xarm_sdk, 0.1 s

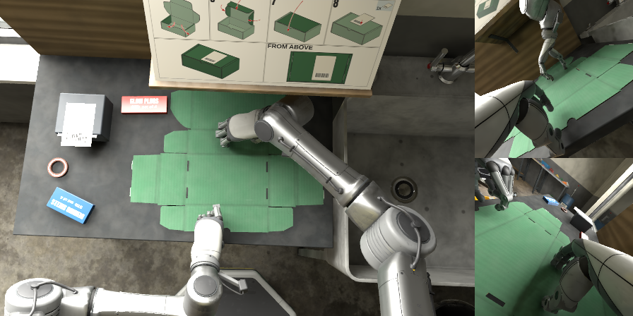R 647 -42 18, 0 0 -100, 0 100 0, 63, tips 12 11 134, 25 90 135, 7 90 135, -11 92 131. L 421 24 18, 23 0 -97, -97 0 -23, 22, tips 15 -24 122, 17 -77 123, 6 -47 80, -11 -43 72. Base. Camera 381 -25 1079, 20 0 -98, 1 -100 1
right.set_servo_cartesian([646.9, -41.8, 18.2, -179.9, 0.0, -179.7])
right.set_gripper_position(516)
right.move_thumb(12.1, 11.1, 133.9)
right.move_index(25.0, 90.3, 135.1)
right.move_middle(6.8, 90.2, 134.7)
right.move_ring(-11.3, 92.0, 131.3)
left.set_servo_cartesian([420.9, 24.1, 18.5, -166.9, 0.1, -90.1])
left.set_gripper_position(182)
left.move_thumb(15.3, -23.7, 122.3)
left.move_index(17.3, -77.4, 123.2)
left.move_middle(6.5, -46.7, 80.1)
left.move_ring(-10.7, -43.1, 71.5)
base.move(0.0, 0.0, 0.0)

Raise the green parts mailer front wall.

right.set_servo_cartesian([646.9, -43.1, 12.3, -179.1, 0.0, -179.9])
right.set_gripper_position(532)
right.move_thumb(11.9, 10.9, 133.9)
right.move_index(24.3, 92.0, 135.1)
right.move_middle(5.8, 93.1, 135.7)
right.move_ring(-11.3, 91.8, 131.3)
left.set_servo_cartesian([425.9, 24.2, 9.2, -167.0, 0.1, -90.1])
left.set_gripper_position(179)
left.move_thumb(15.0, -22.9, 122.2)
left.move_index(16.8, -78.0, 123.0)
left.move_middle(6.4, -46.7, 80.1)
left.move_ring(-10.7, -43.0, 71.5)
